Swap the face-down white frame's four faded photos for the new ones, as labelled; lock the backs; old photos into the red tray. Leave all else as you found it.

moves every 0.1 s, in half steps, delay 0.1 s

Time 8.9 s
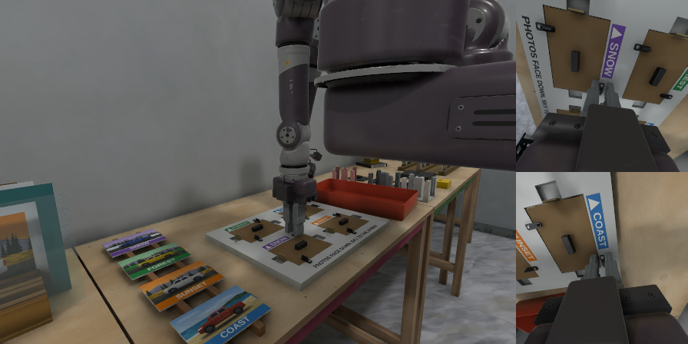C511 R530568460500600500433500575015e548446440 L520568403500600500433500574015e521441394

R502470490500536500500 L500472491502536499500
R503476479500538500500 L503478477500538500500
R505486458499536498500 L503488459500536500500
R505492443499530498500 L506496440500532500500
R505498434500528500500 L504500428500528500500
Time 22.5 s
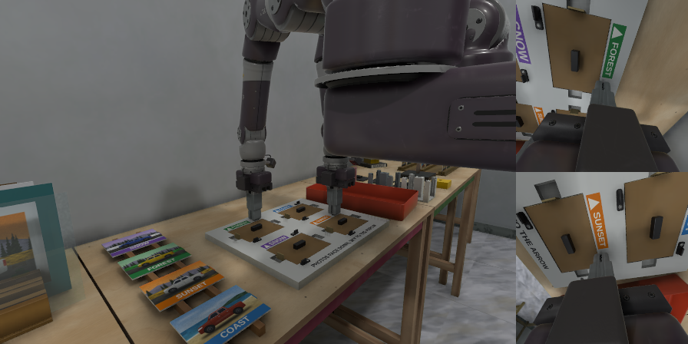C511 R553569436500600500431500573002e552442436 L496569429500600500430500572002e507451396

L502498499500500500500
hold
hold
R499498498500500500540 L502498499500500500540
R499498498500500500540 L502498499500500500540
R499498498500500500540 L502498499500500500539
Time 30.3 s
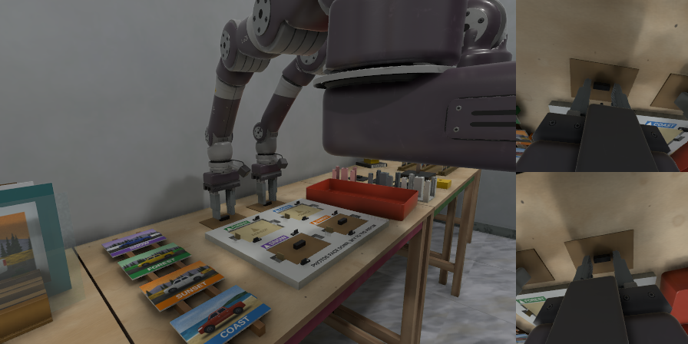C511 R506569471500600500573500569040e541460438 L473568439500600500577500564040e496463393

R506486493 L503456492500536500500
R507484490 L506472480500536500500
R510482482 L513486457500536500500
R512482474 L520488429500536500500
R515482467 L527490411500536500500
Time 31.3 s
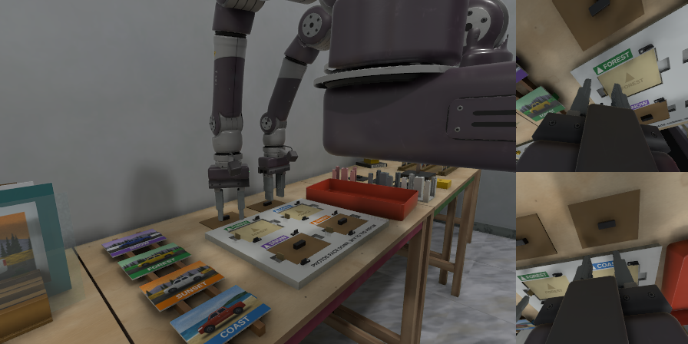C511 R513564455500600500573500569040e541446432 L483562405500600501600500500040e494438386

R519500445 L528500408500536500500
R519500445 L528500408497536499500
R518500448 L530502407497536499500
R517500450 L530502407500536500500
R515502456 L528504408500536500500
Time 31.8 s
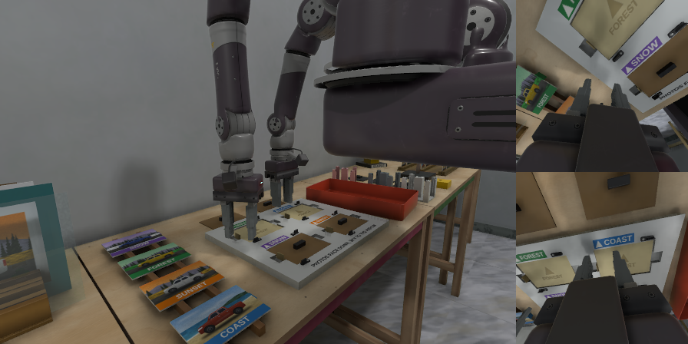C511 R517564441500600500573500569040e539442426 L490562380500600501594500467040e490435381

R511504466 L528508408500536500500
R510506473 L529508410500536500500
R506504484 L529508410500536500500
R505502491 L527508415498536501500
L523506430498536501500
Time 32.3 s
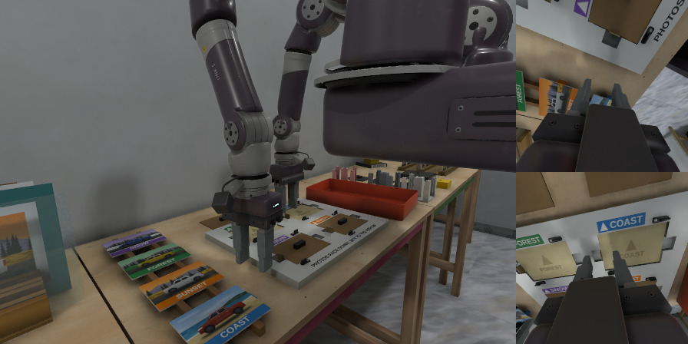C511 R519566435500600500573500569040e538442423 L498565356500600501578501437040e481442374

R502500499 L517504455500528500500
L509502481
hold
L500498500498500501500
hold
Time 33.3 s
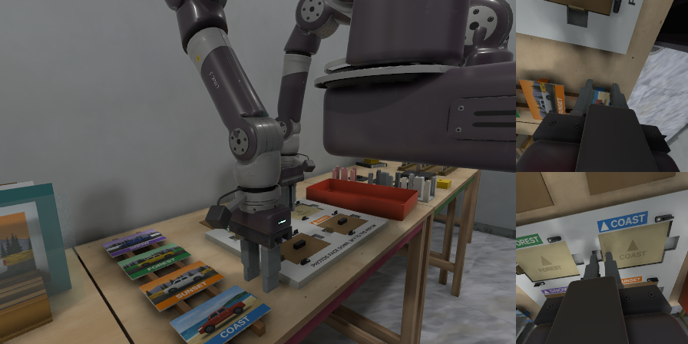C511 R519567435500600500573500569015e538443423 L499568350500600500569500427034e477448371

R502514499 L500522500
R502510499 L502516499
L500508496
R502500499 L497500495
L496498495
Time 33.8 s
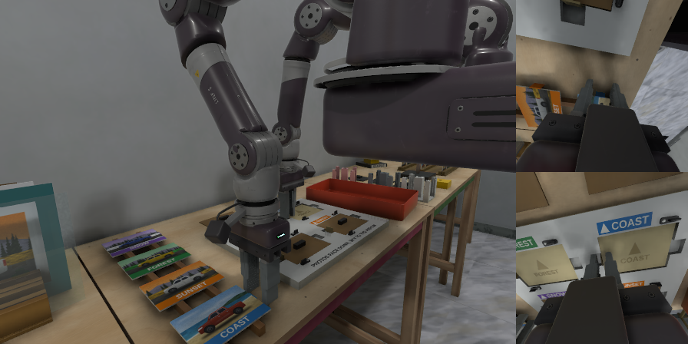C511 R519570435500600500573500569015e537446423 L499572350500600500568500427034e476452370

L496498495
hold
hold
hold
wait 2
L503498501
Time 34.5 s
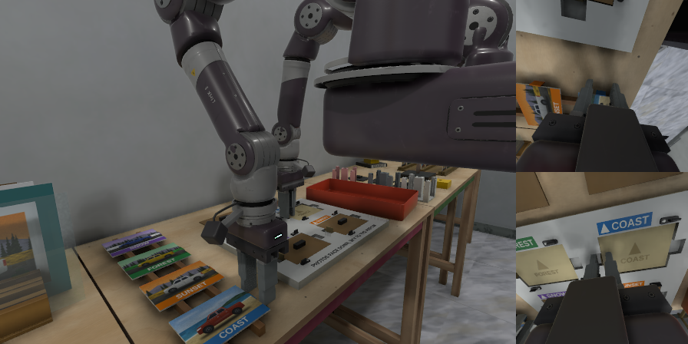C511 R519570435500600500573500569015e537446423 L498572350500600500569500427034e475452369

R503498501
hold
hold
hold
R502500499500500500485 L502500499500500500476
hold
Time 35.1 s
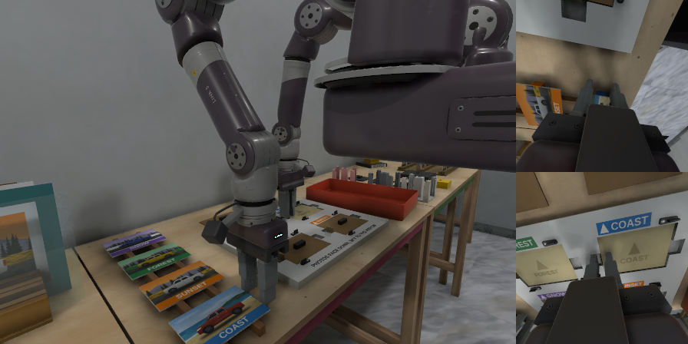C511 R519570435500600500573500569005e537446424 L498572350500600500568500427033e475452370

R502498499
hold
hold
hold
L503496501500500500525
L505494502
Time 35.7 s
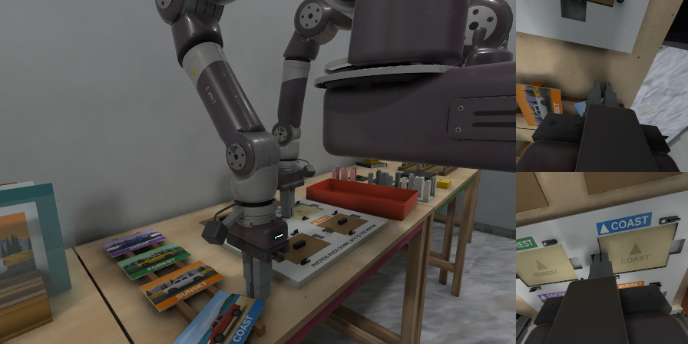C511 R519570435500600500573500569001e537446424 L498572350500600500568500427010e475452370

L505486502
L504476500
L502472499
L500474500
L502484499
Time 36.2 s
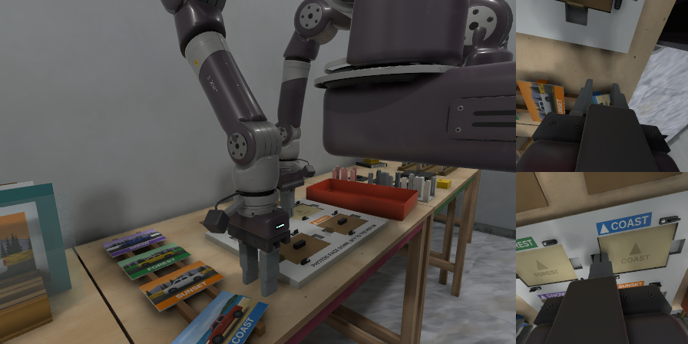C511 R519570435500600500573500569001e537446424 L499567350500600500568500427035e477446370

L502494499
hold
hold
L500498500500494500500
L497498499500488500500
L493498499500478500500
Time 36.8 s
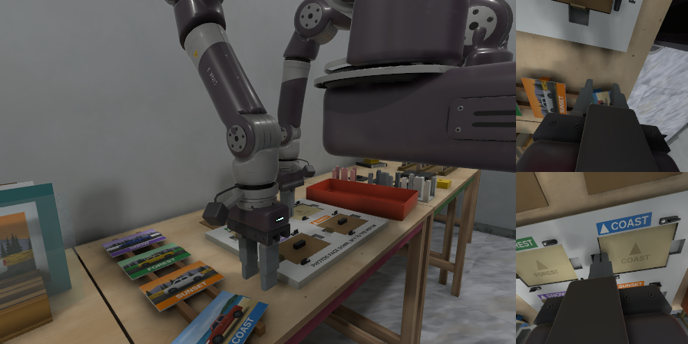C511 R519570435500600500573500569001e537446424 L498566350500600500571500429035e477445369

L489500501500468500500
L487500501500466500500
L489500501501468502500
L494498501501476502500
L498498501498486501500
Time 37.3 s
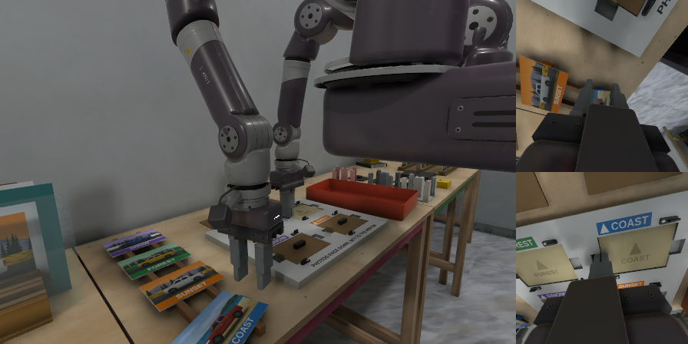C511 R519570435500600500573500569001e537446424 L495566350500600501587500451035e475444367

hold
L502500499500498500500
hold
hold
L500502500
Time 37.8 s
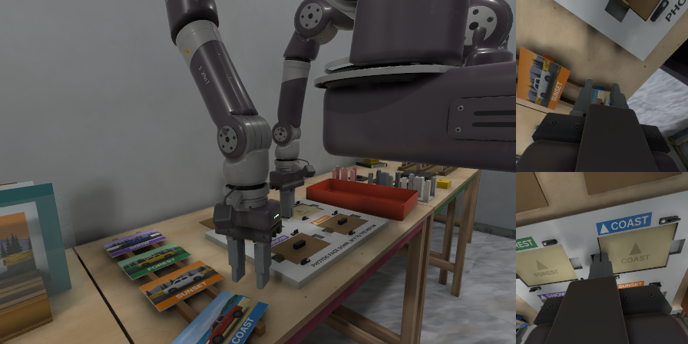C511 R519570435500600500573500568001e537446424 L495566351500600500589500455035e475444367

L500508500
L500516500
L500524500
L502522499
L501516497
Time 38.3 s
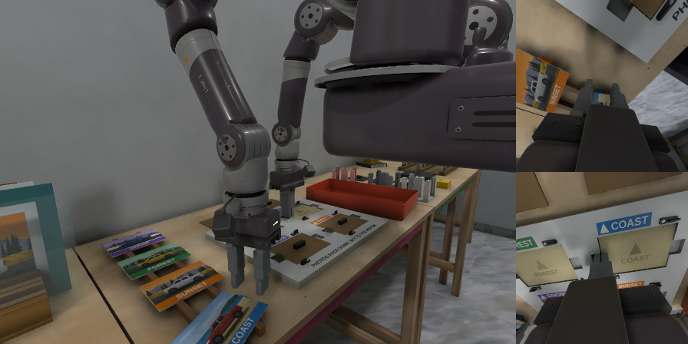C511 R519570435500600500573500569001e537446424 L495570351500600500589500455035e474449368

L500508496
L499500494
L499498494
L497498495
hold
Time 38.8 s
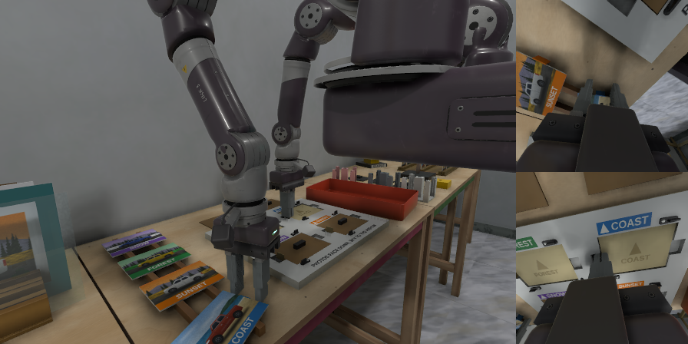C511 R519570435500600500573500569001e537446424 L494572350500600500589500455035e472450366

hold
hold
L502498499500500500476
hold
hold
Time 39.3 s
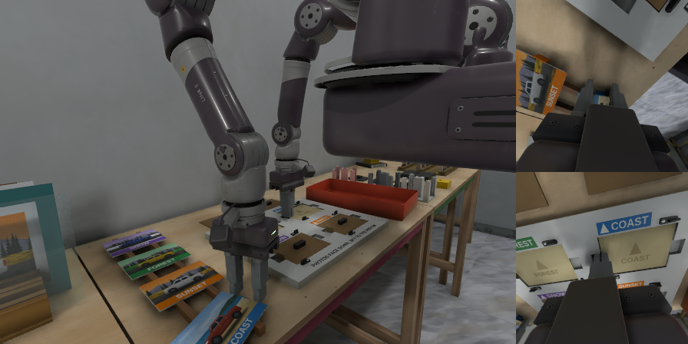C511 R519570435500600500573500569001e537446424 L494572349500600500589500455018e472450366

hold
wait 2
R502492499 L503492501
R502486499 L502484499
R502474499 L504474498
R503466501 L502468499
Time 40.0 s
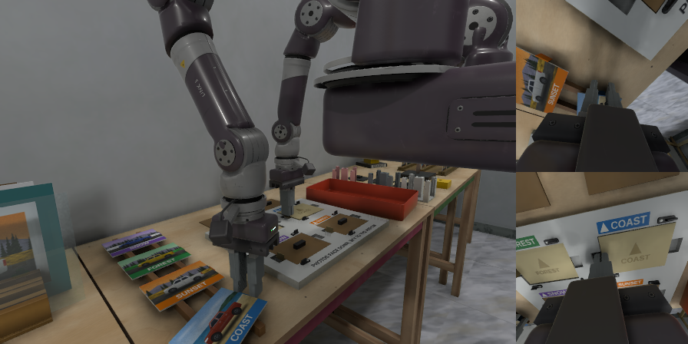C511 R519567435500600500573500569001e538443423 L494569349500600500589500455018e473447365

R510466508 L502478499
R520468519
R536462536
R550452552500498500500
R565458565500496500500
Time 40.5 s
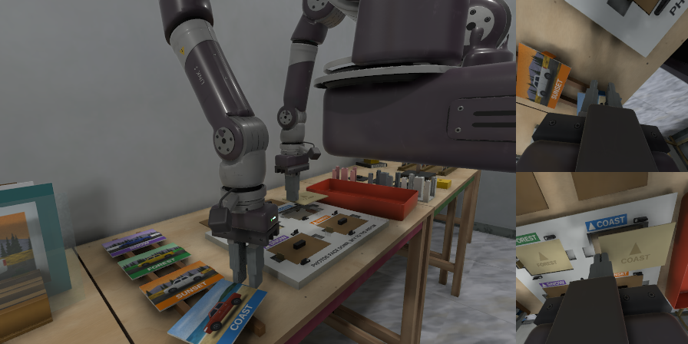C511 R526557443500600500572500569001e545433428 L494566349500600500589500455018e473444365

R573474572500494500500
R577488577502494499500
R577496581502494499500
R577502581500492500500
R575506578500492500500
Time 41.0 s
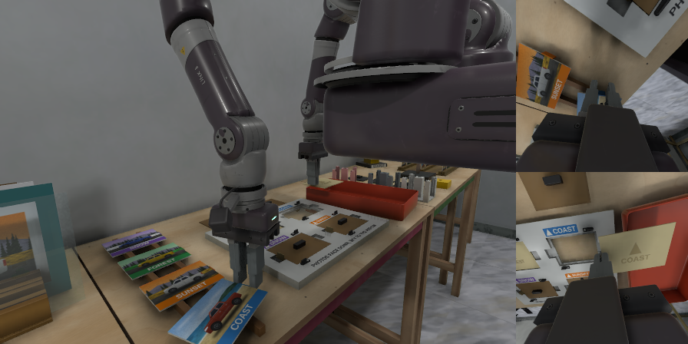C511 R546554463499600499568501573001e561431442 L494566349500600500589500455018e473444365

R564520567501494497500
R550538552
R532558531
R516568515
R507558506
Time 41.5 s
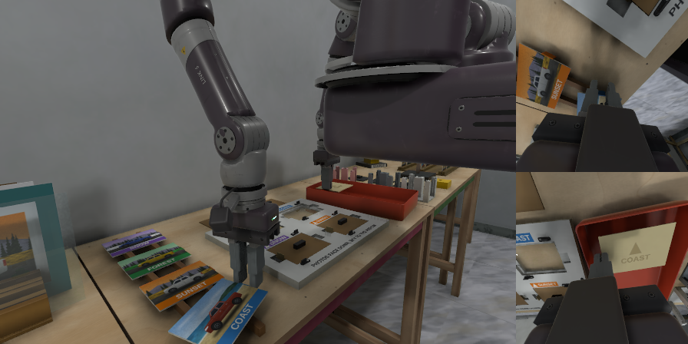C511 R558565475500600499566501575001e569443452 L494566349500600500589500455018e473444365

R503538501
R499520498503500501500
R499508498
hold
hold
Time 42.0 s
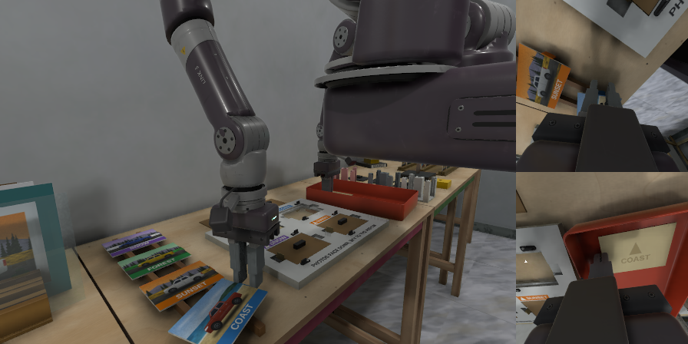C511 R558571476500600500566500575001e568448453 L494566349500600500589500455018e473444365

hold
R501498497
hold
L499498498
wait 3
R502498499500500500514
hold
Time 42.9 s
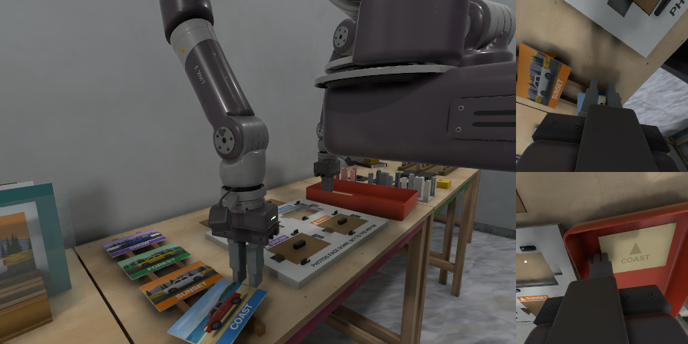C511 R558571476500600500566500575001e568448453 L494566349500600500589500455018e473444365

hold
hold
R498490501 L500494504504500505500
R496476502 L493484514511500515500
R496458500506500504500 L493470528520502511500
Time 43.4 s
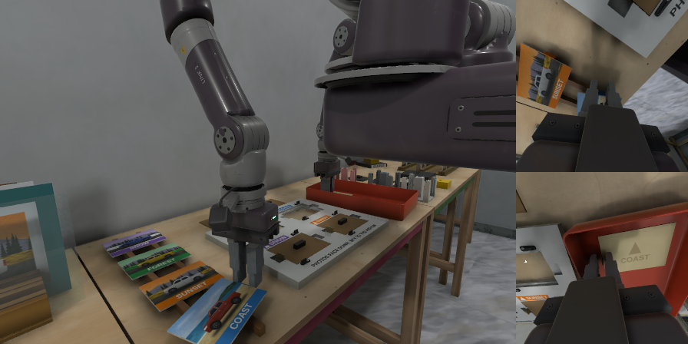C511 R558570476500600500566500575015e568446453 L493565350497600502589503455018e474443366

R496444495517500508500 L495456542526504495500
R495436485526500512500 L497448550530506480500
R500438467530500517500 L497444552530506475500
R501442453533500518500 L496440553532506474500
R495444450533500520500 L496440553532508474500
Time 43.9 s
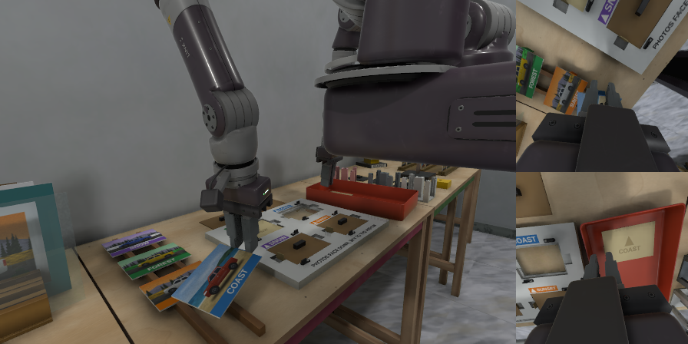C511 R557555472489597520567492574015e570429443 L492552363507596526588506453018e473428355

R485444452531498523500 L496440553530508475500
R471446452527498525500 L496442553530508475500
R461448449511498524500 L504444556532508474500
R459450444488496521500 L516448554532508474500
R458452442472494520500 L529450557532508474500
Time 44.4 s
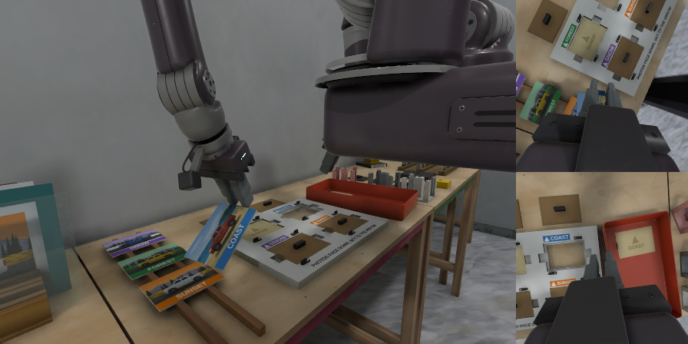C511 R550540458470587538568491573015e570419431 L492537378531581550585500448018e472421350

R462452441466492518500 L537454558530506475500
R462452441465492516500 L542458558530506475500
R461452439464492517500 L538460555532508474500
R462452441464492517500 L536462550532508474500
R463454444464492517500 L532464547532506474500
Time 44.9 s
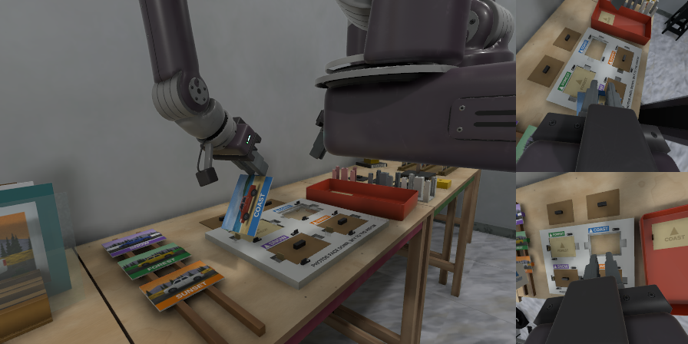C511 R539527442454588510562524575015e572406426 L502525393551555566581496441018e471425355

R467456447465492516500 L530466541532506474500
R470458450465492516500 L528468538533506476500
R471462452464492517500 L526468532531506477500
R473466455464492517500 L522470529530506475500
R473474460466492518500 L518474525530508475500
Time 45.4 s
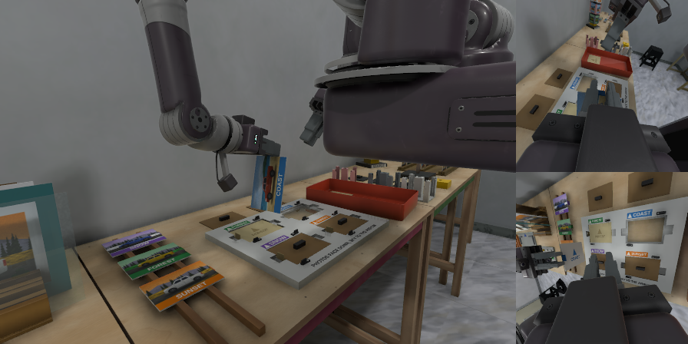C511 R530515429442579479551555566015e573402427 L509517404564522574576496435018e470437362

R473484464466492518500 L516478521532508474500
R474490468466492518500 L514480516532506474500
R476496471466494518500 L512480512530506475500
R478500475465494516500 L509484509528504479500
R480500476465492516500 L506488504523504483500
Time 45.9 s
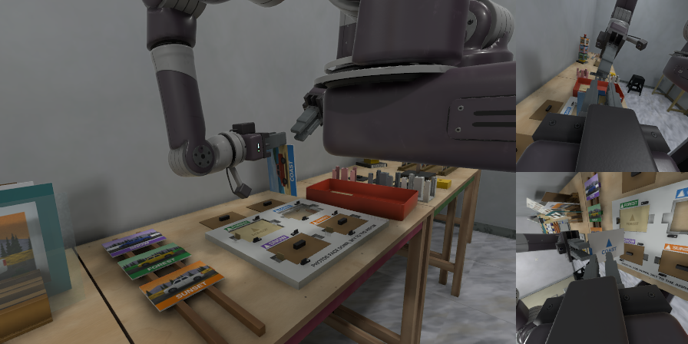C511 R522512419434558453537580547015e568412436 L513511409570486570570499429018e470452370

R485498481466494518500 L504492500515502489500
R488494483466494518500 L504496498506502495500
R492494486470494516500
R493496490475496513500
R497496493483498510500
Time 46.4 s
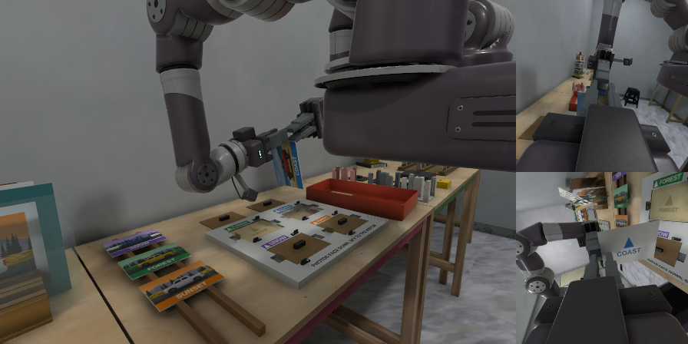C511 R519512415431532435522595523015e564426445 L513510409570475567569500428018e471456371

hold
hold
hold
R495504494
R489508490
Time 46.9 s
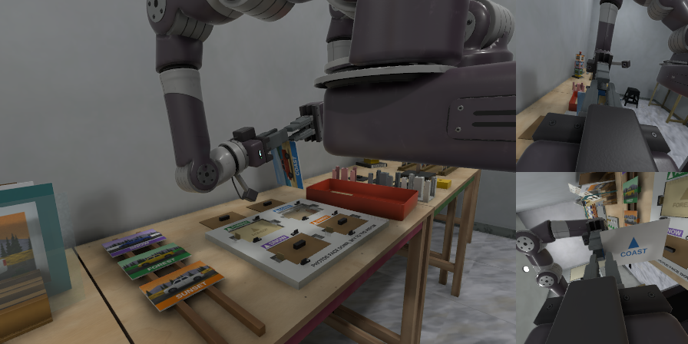C511 R518512414430526433518597518015e563428446 L513510409570475567569500428018e471456371

R484508485
R484506485
R491502489
hold
L502498499
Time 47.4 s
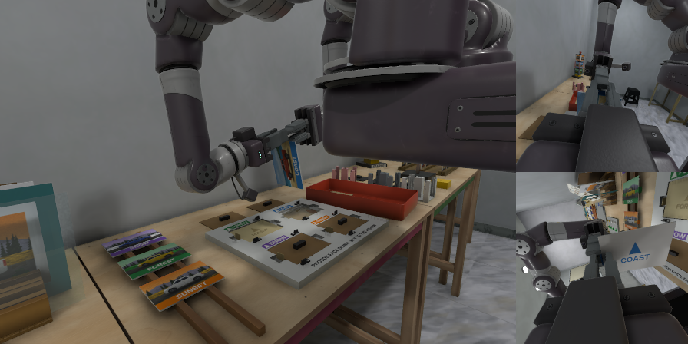C511 R514513411430526433518597518015e559430444 L513510409570475567569500428018e471456371

hold
R502500499500500500485
hold
hold
L501498497502500499500
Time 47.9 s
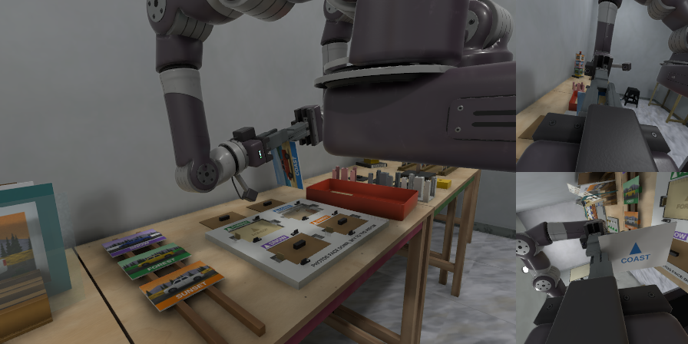C511 R515513411430526433518597518001e559430444 L513510409570475567569500427018e471456371

hold
hold
R502498499 L502496499502500499516
hold
L501498497
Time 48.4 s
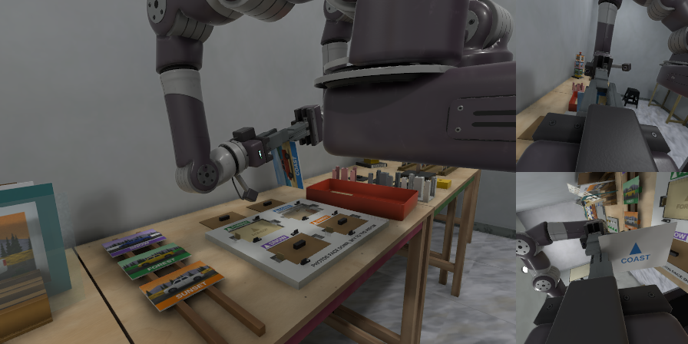C511 R515513411430526433519597518001e559430444 L513510409570474566569500427034e471456371

hold
hold
L498500496
R501498497502500499500 L495500494499498503500
R502502499509502496500 L495502494495496509500
R503506501516504492500 L497506495490496516500
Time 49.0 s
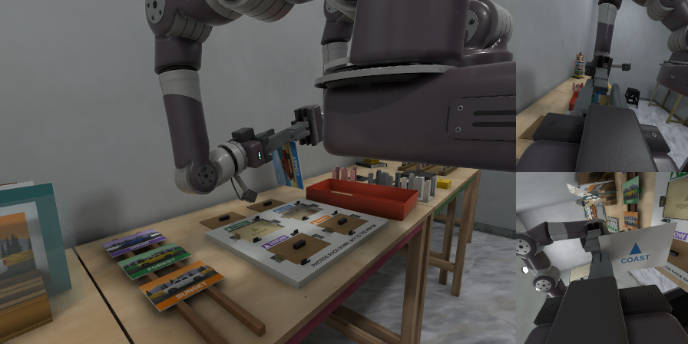C511 R515514411430527434519596519001e559428444 L512510409570475567570501428034e470455370

R503512503524508489500 L497508495485494525500
R504516505531510486500 L495510494481492531500
R504518505533510485500 L490510492479490532500
R505520506535510484500 L486512489481490531500
R504524509535510484500 L485514487481490531500
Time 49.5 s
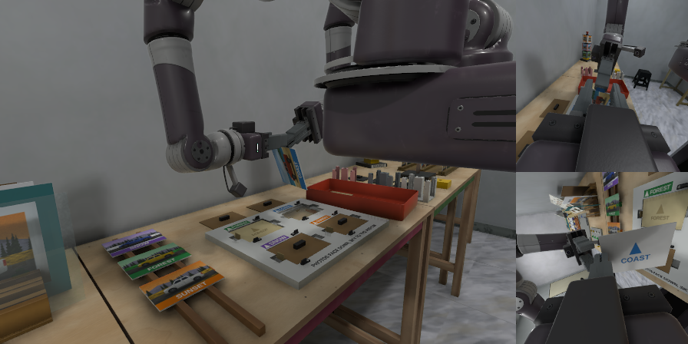C511 R515518413430550449532586540001e560419436 L510513407567503574574507433034e469441364

R503526512533510485500 L483514486480492533500
R504528514533510485500 L479516483479492532500
R505530515535510484500 L478518481479490532500
R505532520535510484500 L473520479480490533500
R504532522533510485500 L470522478479490532500
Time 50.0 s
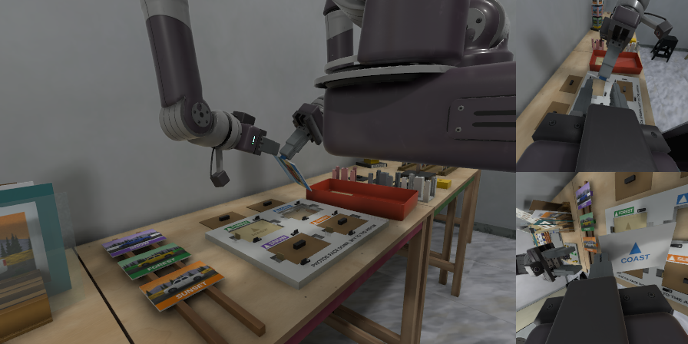C511 R516526417435572475548564560001e556415427 L504518403554535576576518438034e472427358

R503534525535512484500 L467524476479490532500
R501538526535512484500 L466524474479492532500
R500540529535510484500 L463524473479492532500
R501540530533510485500 L461526472480490533500
R502540532535512486500 L457528469480490533500
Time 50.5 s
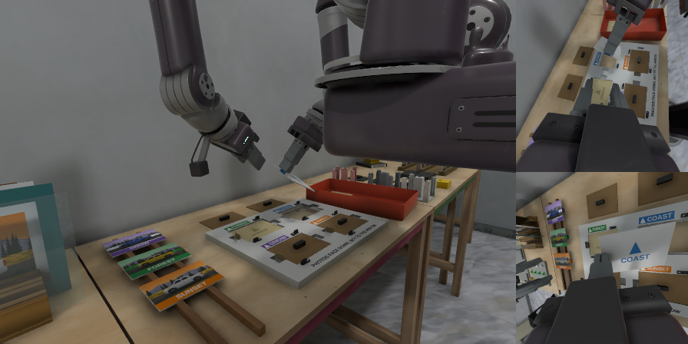C511 R516536424445584505562536570001e548419419 L494525396533562571575529440034e476419354

R503540531532510483500 L456528465479490532500
R505542526515506475500 L452530463479490532500
R507542521497502469500 L449530462480490533500
R507542521487502466500 L449530462478490534500
R509542520484502465500 L448530462477490532500
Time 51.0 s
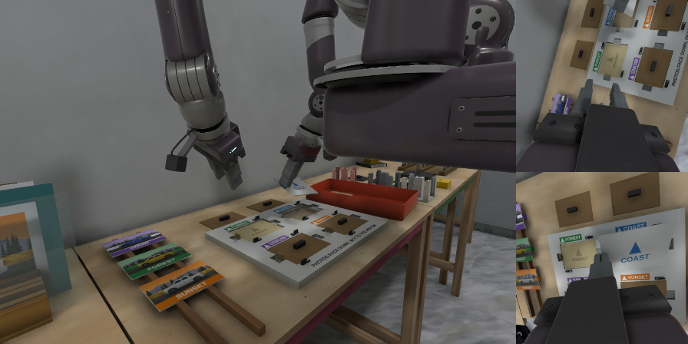C511 R517548431466592518570513570001e542426418 L481533386505580560570540441034e477418352

R510542517483500464500 L448530462479490532500
R510542513484500465500 L448528462480490533500
R510542508484500470500 L446528463480490533500
R509540505486500474500 L447530467480490533500
R507532506491500484500 L450534481478488534500
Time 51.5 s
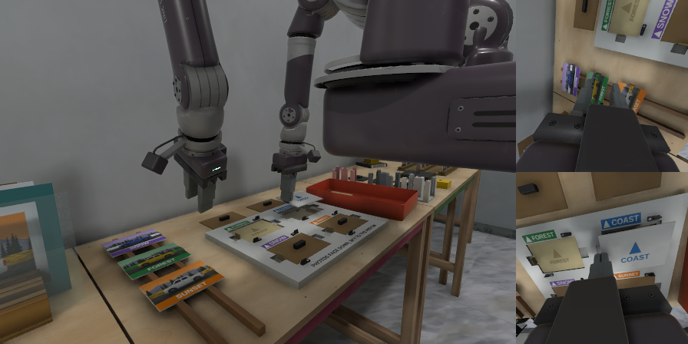C511 R519560435496600502573502569001e537436423 L466541376476587543563548439034e476423354

R503522505 L454534495480490533500
R503512503 L474520501488494521500
hold
hold
hold
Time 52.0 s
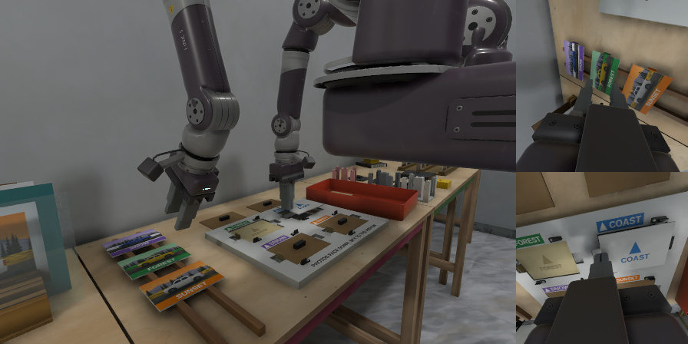C511 R519565436500600500573500569001e536440424 L459547375458585531558551437034e477429361

L500500500
hold
R502502499503500501500 L494510505495500494500
R501512497503500503500 L482530513485500483500
R501518497503500503500 L473544519479500472500
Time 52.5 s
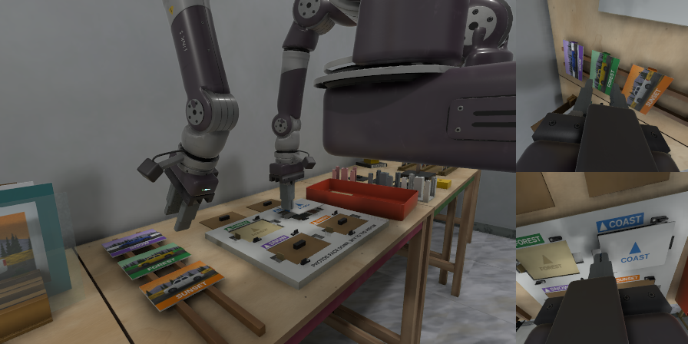C511 R519565435500600501573500569001e536441424 L457549376461588529560547435034e477430362

R500518500 L472546520477500469500
R501512497 L473544517477500469500
R501506493 L474542516477500469500
R501504493498500501500 L480536514478500471500
R501504497497500499500 L486526508481500473500
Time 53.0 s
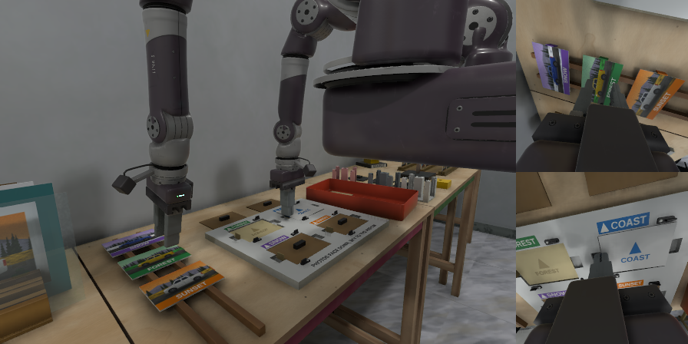C511 R519569435499600502573500569001e535444424 L449562381488599508569514429034e472439365

L493514503486500480500
R502500499497500499500 L498506501
R502500499 L502500499
hold
hold
